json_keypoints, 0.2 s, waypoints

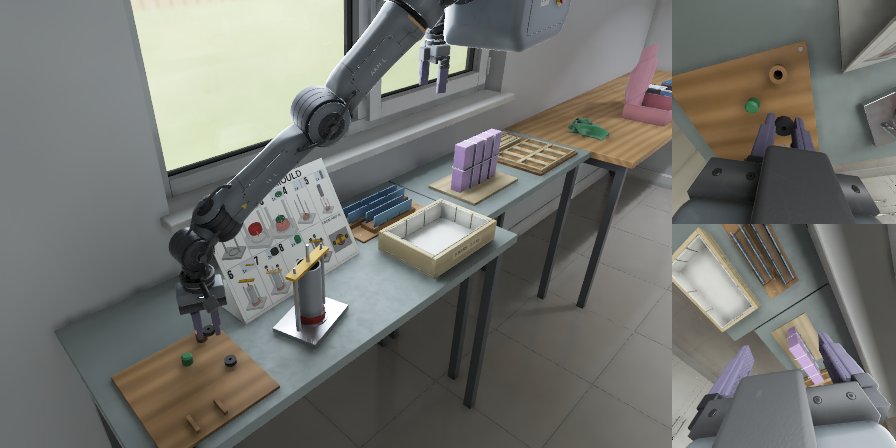R 289 -224 404, 0 0 -100, 86 -50 0, 94. L 287 702 74, 0 0 -100, -53 -85 0, 26. Base. Camera -437 1136 799, 55 -66 -51, -78 -63 -2
{"right": {"points": [288.4, -224.1, 524.4, 239.3, -195.4, 404.3, 337.8, -252.8, 404.5]}, "left": {"points": [287.2, 702.5, 193.7, 274.6, 682.9, 73.8, 298.8, 721.6, 73.6]}, "base": [0.0, 0.0, 0.000]}

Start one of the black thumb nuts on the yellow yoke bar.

{"right": {"points": [288.6, -223.9, 525.1, 239.7, -195.2, 404.9, 338.2, -252.6, 405.2]}, "left": {"points": [286.4, 701.9, 199.7, 276.5, 686.6, 79.7, 295.7, 717.3, 79.6]}}
